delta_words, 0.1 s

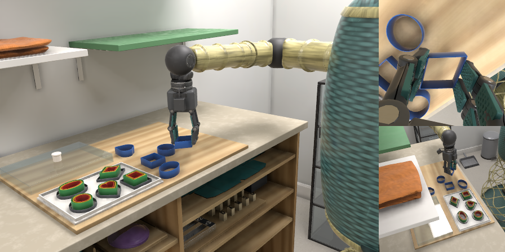R -31 387 1083, 1 100 0, 98 -1 -19, 49. Camera 469, -1 31 95, 100 4 0

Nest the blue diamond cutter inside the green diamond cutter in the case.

R left 45 up 1 near 28 ccw 1 close 4
